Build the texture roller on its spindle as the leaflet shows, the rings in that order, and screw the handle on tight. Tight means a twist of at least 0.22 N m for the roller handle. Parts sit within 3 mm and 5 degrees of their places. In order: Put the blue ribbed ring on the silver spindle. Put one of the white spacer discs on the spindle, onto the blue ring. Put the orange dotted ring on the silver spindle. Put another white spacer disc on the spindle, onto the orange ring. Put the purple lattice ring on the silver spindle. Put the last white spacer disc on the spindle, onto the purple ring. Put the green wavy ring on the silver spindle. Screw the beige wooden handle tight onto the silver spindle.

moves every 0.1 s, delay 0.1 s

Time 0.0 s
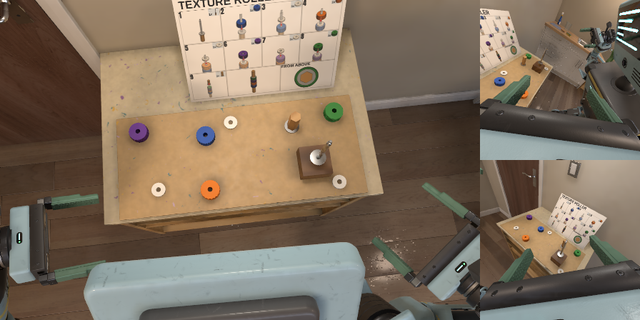C576 R567658266445542572559458569110e647693217 L442663260593531519528473408110e385707202

hold
B501497495
B502490482
B503482466
B505476456
B505475455
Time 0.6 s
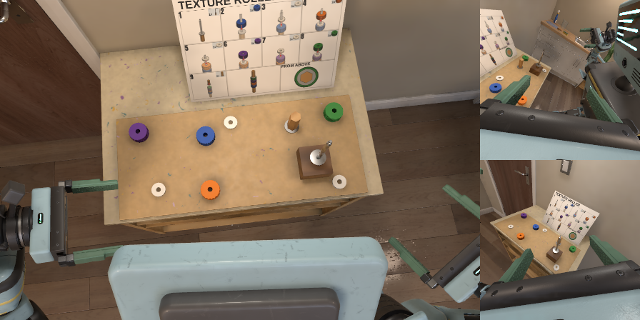C576 R581658265452542577565458563110e656693209 L456663270595530511520473406110e394707218

B504479462
B503486475
hold
hold
hold
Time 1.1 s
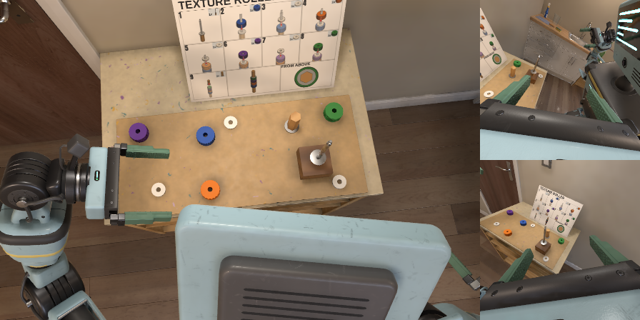C576 R593658265457541580570458558110e663693203 L469663279595531504512473405110e403707232

hold
hold
hold
hold
L500511505501498501465
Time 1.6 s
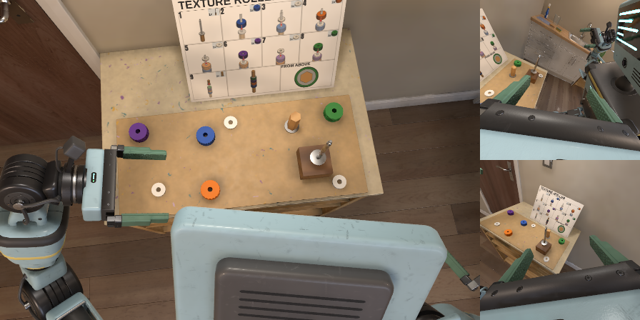C576 R593658264458542580570458558110e663693203 L469663279595531504512473405110e403707232

L500523512502495502500
L500535518503492503500
L499543522504490505500
L499547523503490505500
L499548523503489505500
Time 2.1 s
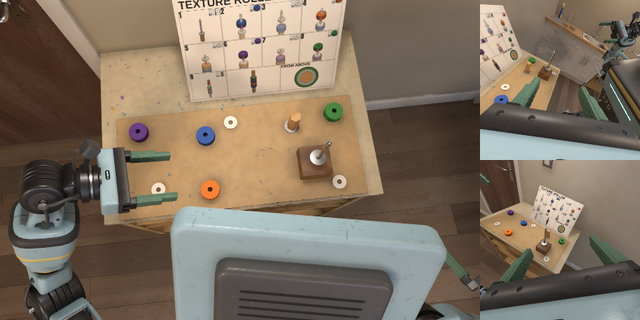C576 R593658264457542580570458558110e663693203 L469682289591536519528479406075e402716226

L499548523503489505500
L499547523503490506500
L499547524503490506500
L498547524503489506500
L499547523502489506500
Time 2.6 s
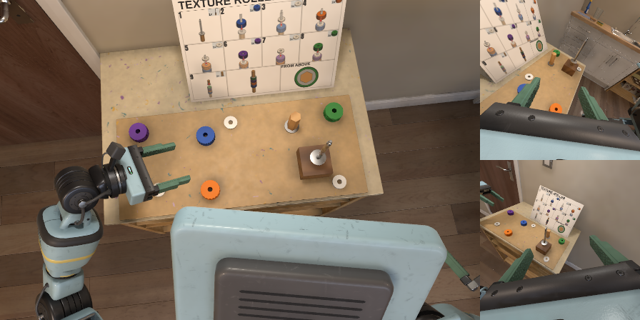C576 R593658264458542580570458558110e663693203 L468708301581544538547488413075e402727220

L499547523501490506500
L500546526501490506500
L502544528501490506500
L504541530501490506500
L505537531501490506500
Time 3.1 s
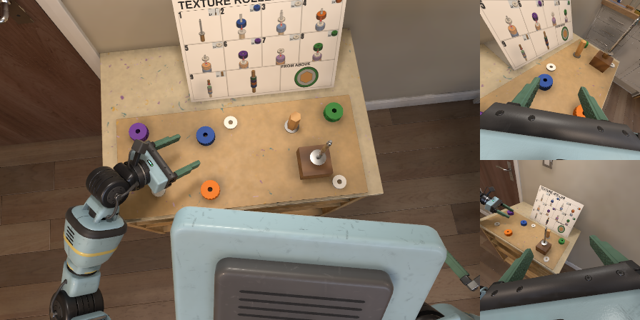C576 R593658264458542580570458558110e663693203 L469733316567551553563496423075e407734220

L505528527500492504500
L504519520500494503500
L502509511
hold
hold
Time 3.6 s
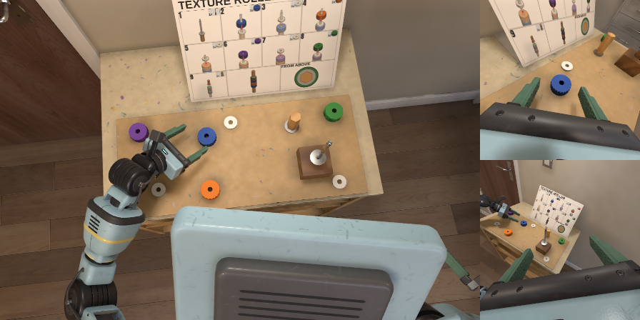C576 R593658264458542580570458558110e663693203 L471742325560554559570500429075e412736224

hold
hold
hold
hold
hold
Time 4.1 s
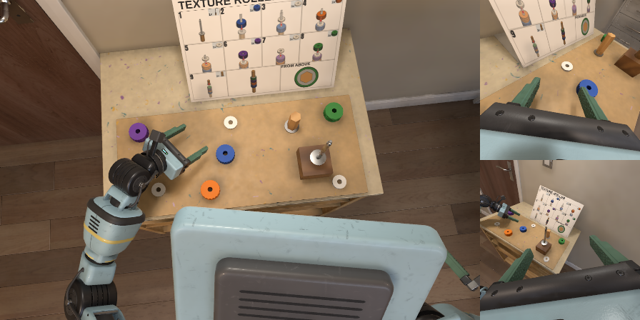C576 R593658264458542580570458558110e663693203 L471742324560554559570500429075e412736224

hold
hold
L505500497500506500500
L511500493500514501500
L516500489500521501500
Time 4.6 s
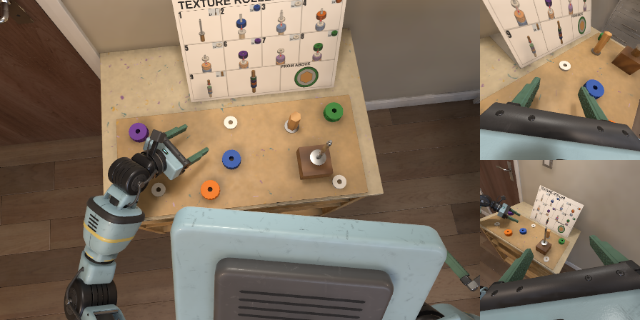C576 R593658264458541580570458558110e663693203 L473742323565555553563500422075e413735225

L519500487499525501500
L520500486499527501500
L519499486500527500500
L515500488500522500500
L510500491500516501500
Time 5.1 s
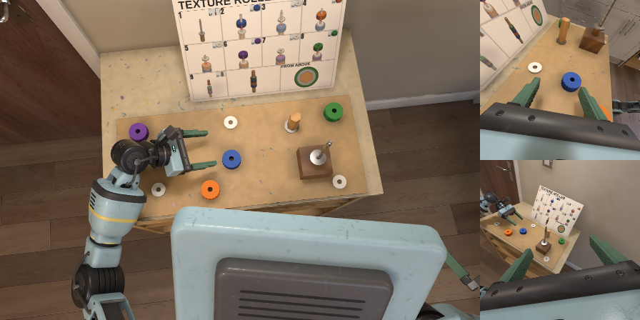C576 R593658264458542580570458558110e663693203 L483742316581555518521500402075e419730234

L505500495500508501500
hold
hold
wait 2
L507504495
L516509491
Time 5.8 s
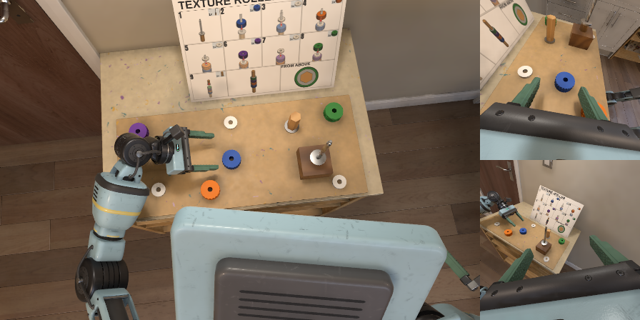C576 R593658264458542580570458558110e663693203 L484742315582556512514501401075e420730235

L523517494
L526522498
L521522501
L514517501
L506509501
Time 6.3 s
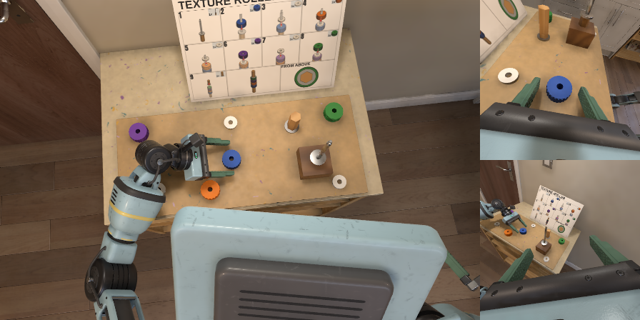C576 R593658264458542580570458558110e663693203 L495751313582556512514500401075e425735235

hold
hold
hold
hold
L500500500500500500460
L500500500500500500460
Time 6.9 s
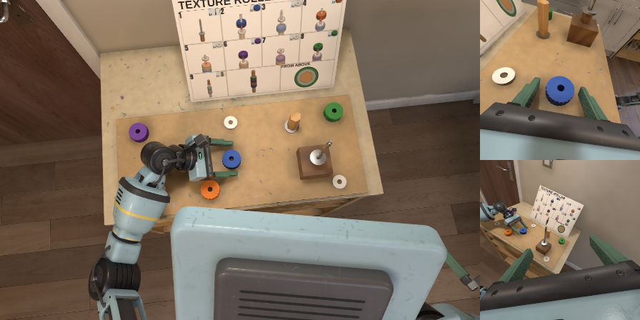C576 R593658264458542580570458558110e663693203 L496753313582556512514500401068e426735235

L500500500500500500460
L500500500500500500460
L500500500500500500490
L500500500500500500490
L500493500500500500490
L500481500
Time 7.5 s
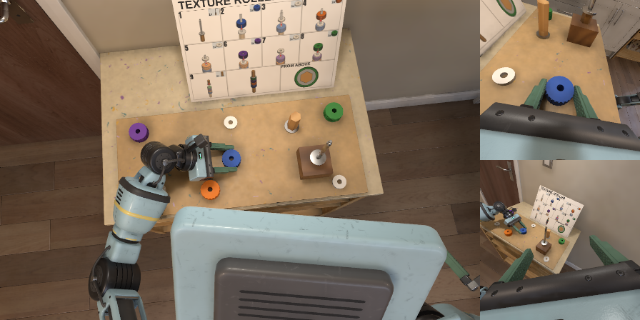C576 R593658264458542580570458558110e663693203 L496752313582556512514500401051e426735235

L503467500e500490507
L507456499
L514451499500499500500
L521452499500497500500
L527455499500496500500
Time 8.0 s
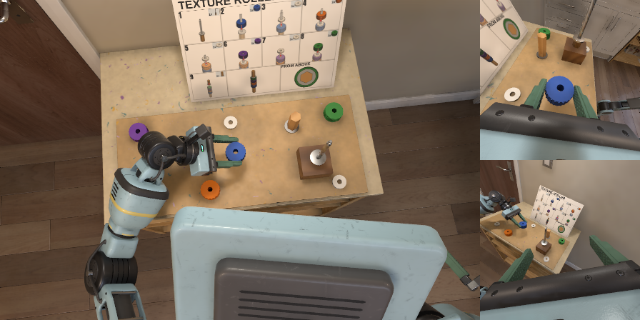C576 R593658264458542580570458558110e663693203 L502729313581556514517500401051e426727241

L531456498500496499500
L533458498500496499500
L534459499500496500500
L534458499500496500500
L534458499500496499500
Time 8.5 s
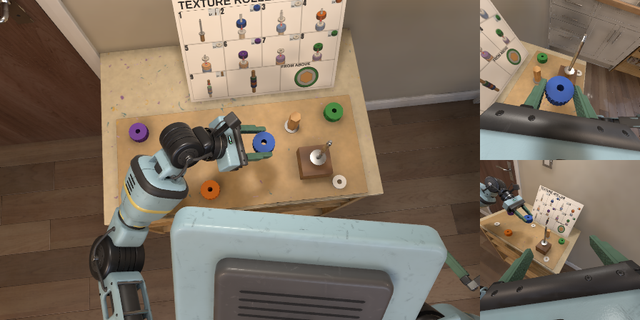C576 R593658264458542580570458558110e663693203 L520706312580556520524500403051e434715250

L536463499500496500500
L541471498500495500500
L546483498500495500500
L549496498501495499500
L545505498501496499500e531499506
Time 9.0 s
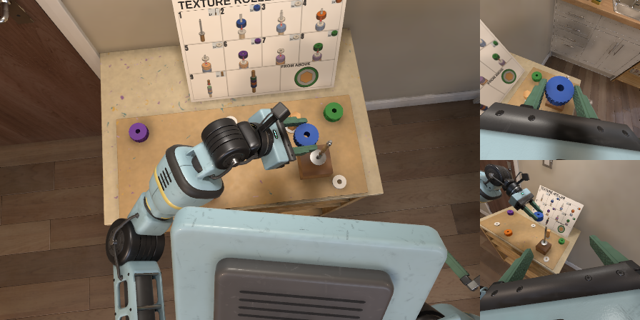C576 R593658264458542580570458558110e663693203 L543694311579556527532500405051e448704257

L534507499500497500500e525501503
L520505499500498500500
L508502499
L501500500
hold
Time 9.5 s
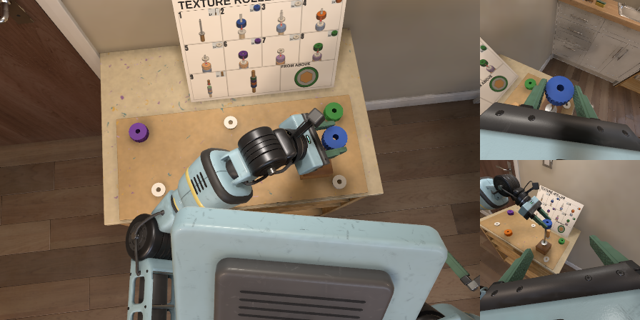C576 R593658264458542580570458558110e663693203 L553696311578556529535500406051e456704257

hold
L500500500
hold
L499501500
L498503500
L498504500
L499505500
L500505500
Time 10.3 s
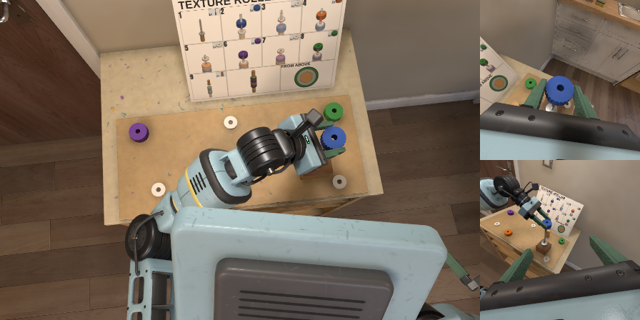C576 R593658264458542580570458558110e663693203 L552697311578556529535500406051e455706257

L500505500
L500505500
L500505500
L500505500
L500505500
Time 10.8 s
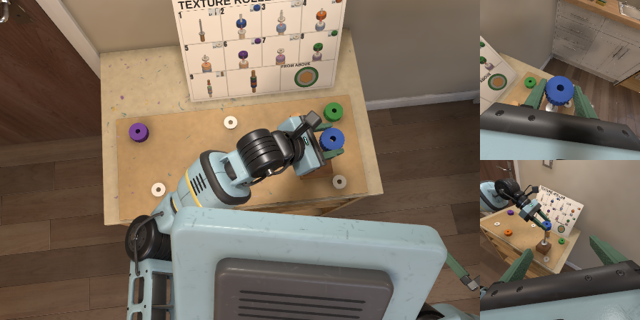C576 R593658264458542580570458558110e663693203 L553700311578556529535500406051e455707257

L500505500
L500504500
L500503500
L500502500
hold
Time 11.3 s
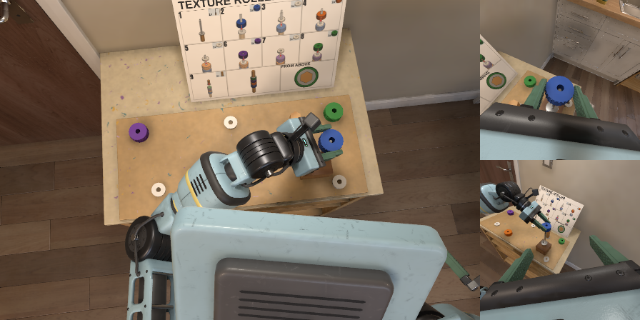C576 R593658264458542580570458558110e663693203 L553702311578556529535500406051e454709256

hold
hold
L500510500
L500521500
L500530500
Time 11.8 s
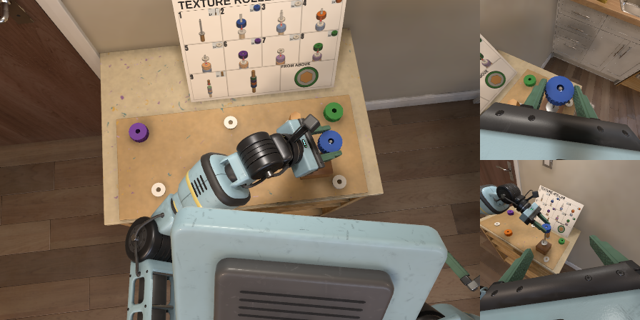C576 R593658264458542580570458558110e663693203 L553707311578556529535500406051e454711256

L500536500
L499538501
L500538500
L500535500
L500531500
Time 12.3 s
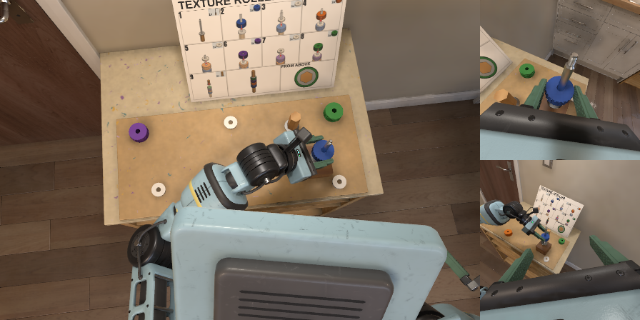C576 R593658264458542580570458558110e663693203 L553726311578556529535500406051e452723251

L499523500
L500514500
L500506501
hold
hold
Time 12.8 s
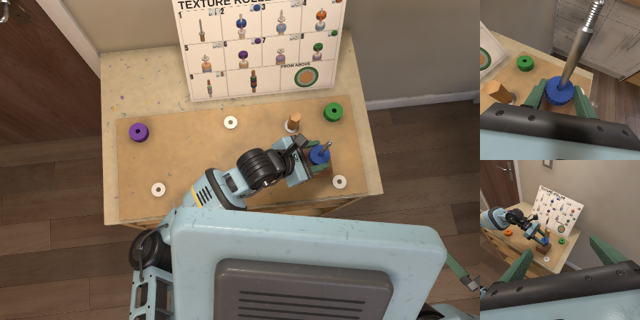C576 R593658264458542580570458558110e663693203 L552733311578556529535500406051e452726250

L500500500
hold
hold
hold
L500500501500500500515
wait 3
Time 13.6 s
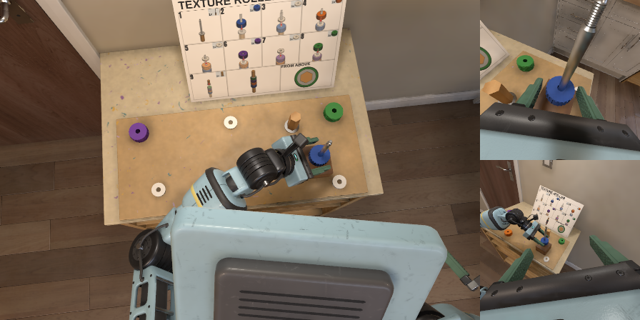C576 R593658264458542580570458558110e663693203 L552733311578556529535500406066e452726250

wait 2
L488496495
L474492490
L460491491500498500500
L452492495500496500500
L449498507500492499500
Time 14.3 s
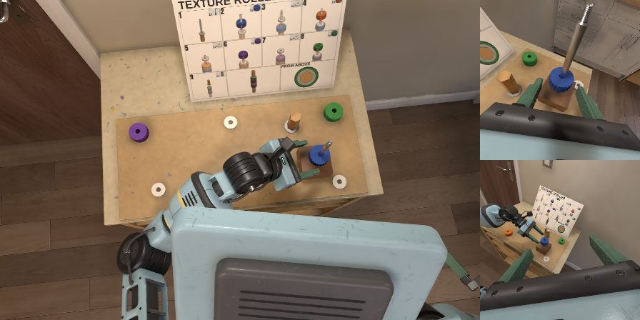C576 R593658264457541580570458558110e663693203 L540730308577556531537501407066e438727246

L448506519500489499500
L449510525500487499500
L449510526500487499500
L448510526500487499500
L448512526501486500500
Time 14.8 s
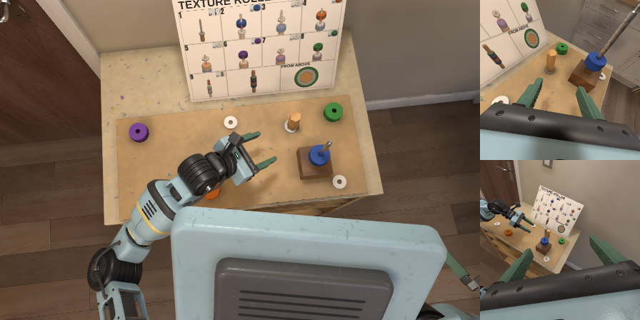C576 R593658264457541580570458558110e663693203 L512733318570554547556500417066e424730238

L452515527501486499500
L457519528501486499500
L467519525501488500500
L480517519500492500500
L491510510500496500500
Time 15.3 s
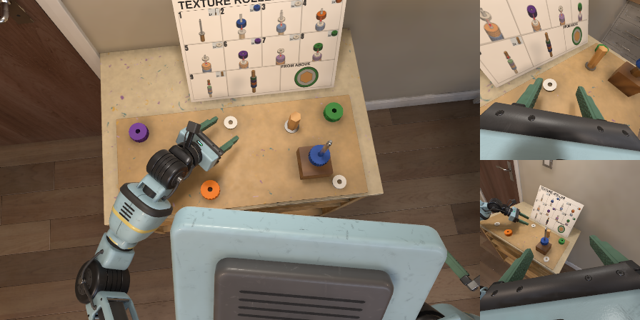C576 R593658264458542580570458558110e663693203 L489742332557553563574500433066e420732233

L498503503
hold
hold
hold
L505506505
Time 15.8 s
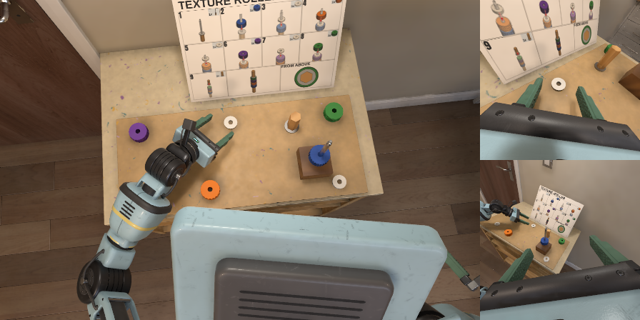C576 R593658264458542580570458558110e663693203 L488744334556553564575500434066e421733233

L510512510
L514518514
L514520516
L511519513
L507514508
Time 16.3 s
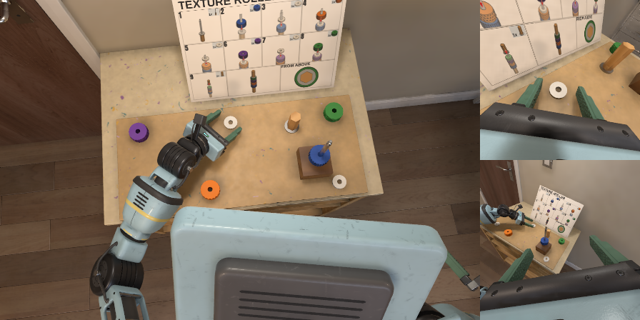C576 R593658264458542580570458558110e663693203 L494752341556553564575500434066e429734238

L503508503
L501503501
hold
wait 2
L500499500500500500460
L500499500500500500460
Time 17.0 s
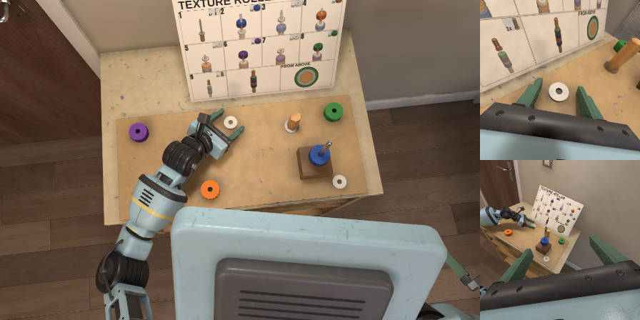C576 R593658264458542580570458558110e663693203 L495754341556553564575500434066e430735238

L500500500500500500460
L500500500500500500460
L500500500500500500463
hold
L500493500
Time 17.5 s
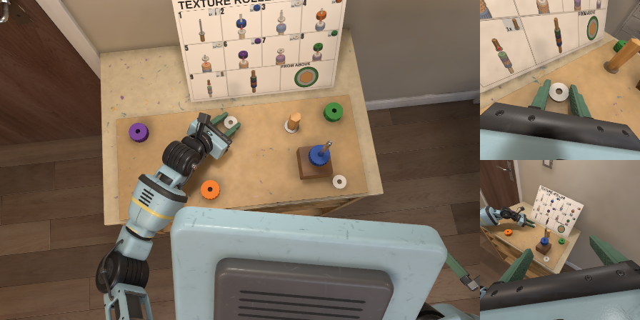C576 R593658264458542580570458558110e663693203 L495754341556553564575500434037e430735238

L500480500
L503465498
L508455496500502500500
L515451492500504500500
L524452487500507500500
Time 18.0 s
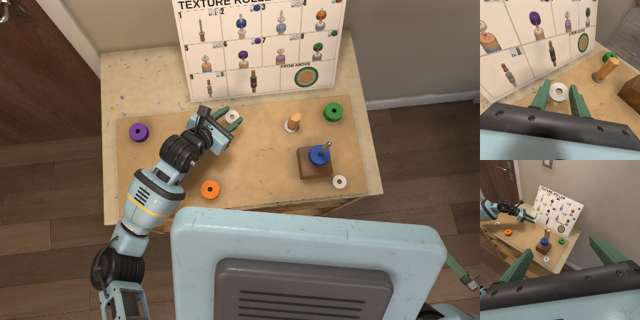C576 R593658264458542580570458558110e663693203 L499735340557553563574500432037e429727242

L530455484500509500500
L534458482500509500500
L534460482500509500500
L535460481500510500500
L535459481499510500500
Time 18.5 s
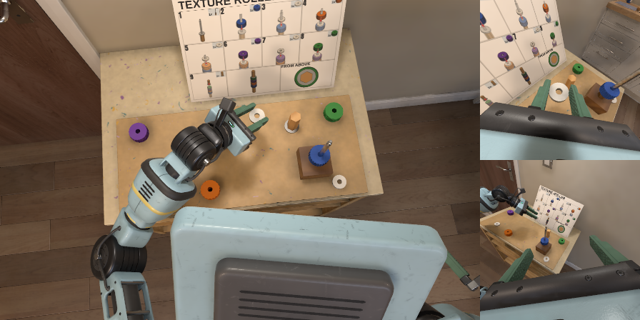C576 R593658264458542580570458558110e663693203 L516712330567553552561500421037e434717249

L535459481500510500500
L537463480500510500500
L541470478500511499500
L545482476500511500500
L547496475500510500500
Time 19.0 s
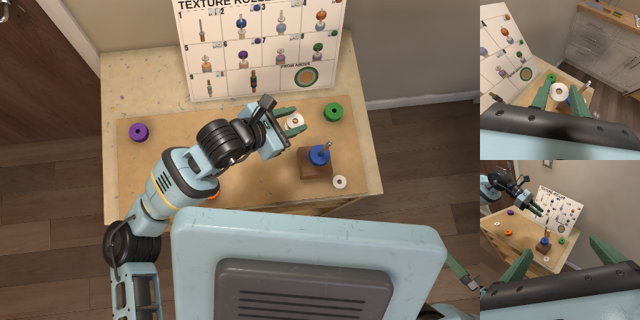C576 R593658264458542580570458558110e663693203 L538695319576553538544500410037e446706256

L542505477500508500500
L533507482500507499500
L520505489
L508503496500502500500
hold
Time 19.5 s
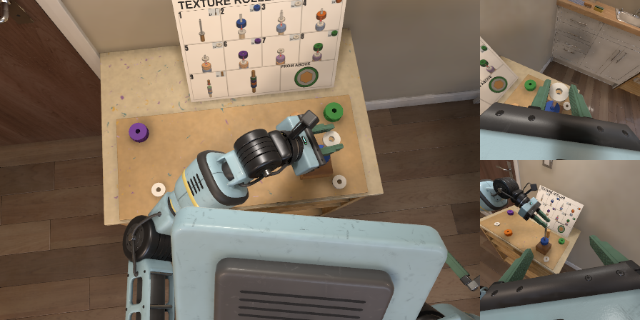C576 R593658264458542580570458558110e663693203 L553697311580553530535500406037e454707257

hold
hold
L500504500
L500508500
L500511500
L500512500
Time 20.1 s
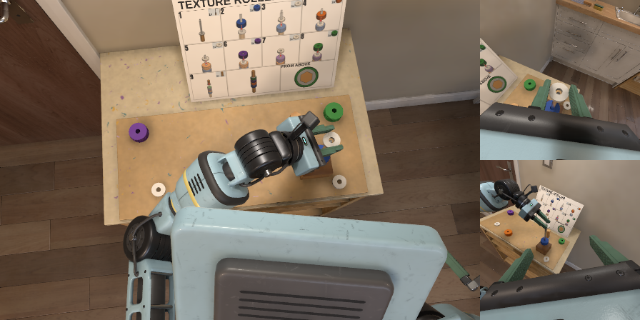C576 R593658264457542580570458558110e663693203 L553699311580553530535500406037e453708256

L500516500
L500522500
L500532501
L500540501
L500542500
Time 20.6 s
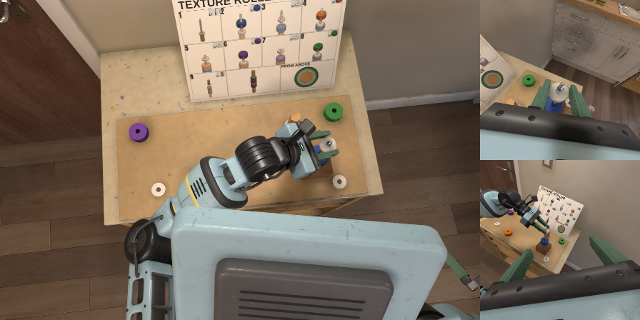C576 R593658264457541580570458558110e663693203 L553712311580553530535500406037e452717254

L500538500
L500528500
L500517500
L500507500
hold
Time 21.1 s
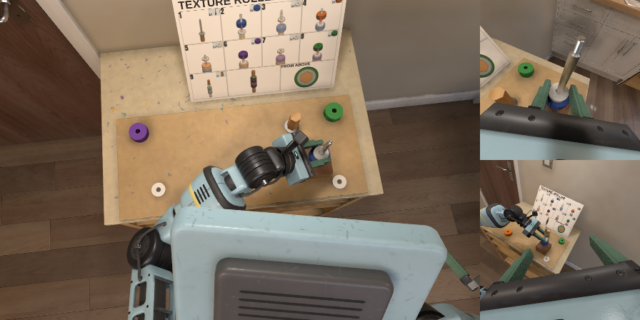C576 R593658264458542580570458558110e663693203 L553728311580553530535500406037e451724250

L500501500
hold
L500501500500500500539
hold
hold
hold
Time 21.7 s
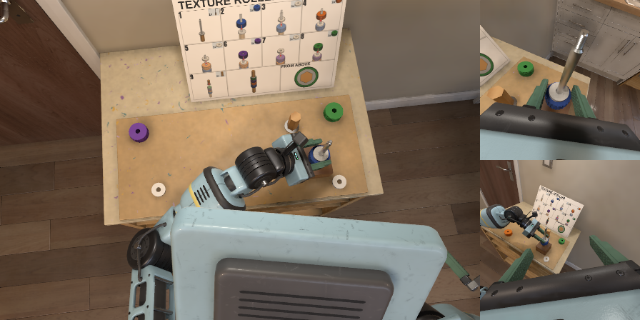C576 R593658264458542580570458558110e663693203 L553728311580553530535500406061e451725250

hold
hold
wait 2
L488494496
L475489491
L461488487500498500500
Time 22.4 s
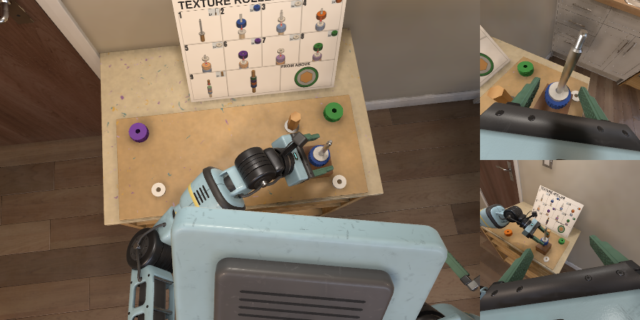C576 R593658264457541580570458558110e663693203 L549726310580553530535500406076e446724250

L453490483499496501500
L449498481499493501500
L449506481499491501500
L448510482499489501500
L447511482499488502500
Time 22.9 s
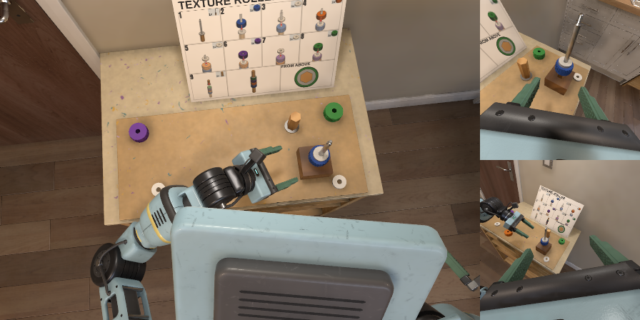C576 R593658264457541580570458558110e663693203 L524725300575554539546500411076e423729238

L448511481499488502500
L448511481499488501500
L448512482499488501500
L448514482498488502500
L449518484498488502500
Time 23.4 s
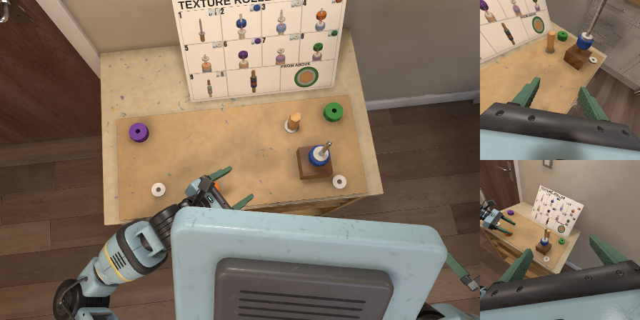C576 R593658264457541580570458558110e663693203 L495731290563556554565500424076e403732216

L452521487498488501500
L464522492499490501500
L477521497499493501500
L489513500
L496505501500498500500
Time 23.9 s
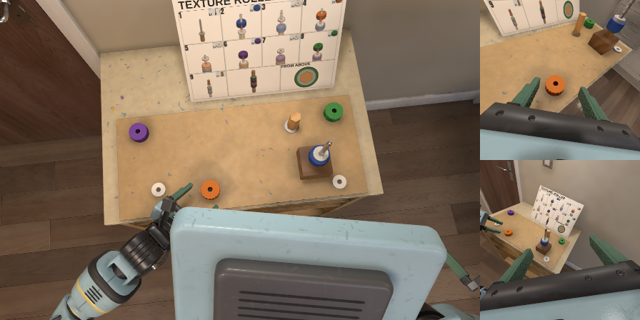C576 R593658264457541580570458558110e663693203 L476741285551559562577500436076e396734199

hold
hold
hold
L504505505
L508512510
